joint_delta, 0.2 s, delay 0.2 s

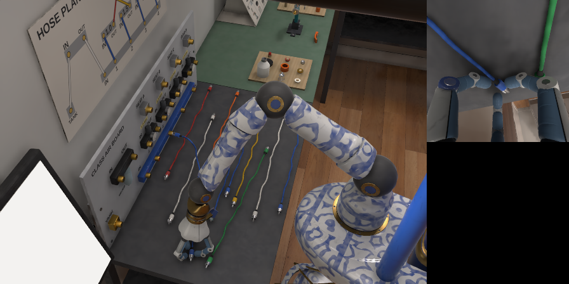R joints -5 54 34 103 -32 22 -87, 463 308 804, 2 29 -96, -78 60 17, 27, tips 0 -21 132, 18 11 133, -19 11 133. Torso joints 552. Base. Camera 30 853 2029, 37 -58 -72, -85 -52 -1

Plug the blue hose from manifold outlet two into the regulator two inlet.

R513513513491498513477485t500507500i494496500m508496499 B500500500
